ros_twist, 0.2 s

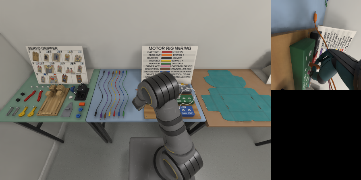R 455 -1 60, 7 -81 -59, 100 5 5, 1, tips 15 29 90, 15 48 91, 5 38 52. Base. Head 0 52. Camera 13 159 703, 62 0 -79, 0 -100 0

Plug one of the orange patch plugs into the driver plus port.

twist: {linear: {x: -0.004, y: 0.003, z: -0.022}, angular: {x: 0.01, y: 0.01, z: 0.01}}
gripper: {position: 0.000}
thumb: {thumb_x: 0.000, thumb_y: 0.000, thumb_z: 0.000}
index: {index_x: 0.000, index_y: 0.000, index_z: 0.000}
middle: {middle_x: 0.000, middle_y: 0.000, middle_z: 0.000}
cmd_vel: {linear: {x: 0.000, y: 0.000}, angular: {z: 0.00}}
head: {pan: 0.00, tilt: 0.00}
